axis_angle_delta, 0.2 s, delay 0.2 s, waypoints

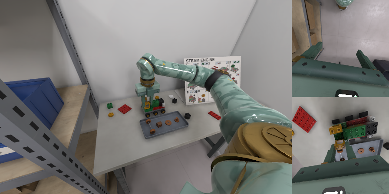R 501 -335 90, 0 0 -100, -39 -92 0, 31. L 225 463 152, 0 -1 -100, -86 50 0, 110. Base. Head -42 36. Camera 205 -59 428, 60 -54 -59, -67 -74 0

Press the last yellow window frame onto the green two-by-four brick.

right position: -0.1 0.0 -0.7; rotation: -0.03 0.19 0.98 0.5; gripper: 2.1
left position: 0.1 0.0 0.0; rotation: 0.30 -0.24 -0.92 0.5
base: 0.0 0.0 0.0
head: 0.0 -0.1
